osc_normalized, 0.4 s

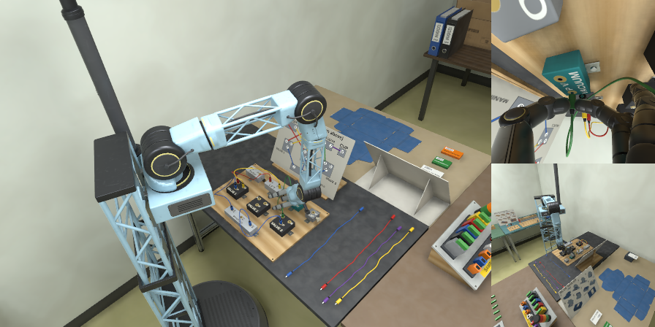R 586 198 60, 0 67 -74, -100 0 0, 6, tips 0 -17 157, 30 107 170, 0 12 159, -30 107 170. Camera 100 -960 1393, 17 74 -66, 94 -32 -11

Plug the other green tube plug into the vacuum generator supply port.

[-0.004, 0.002, -0.046, 0.000, 0.000, 0.000, 1.00, 0.000, 0.000, 0.000, 0.000, -0.040, 0.022, 0.000, 0.000, 0.000, 0.000, -0.029, 0.017]
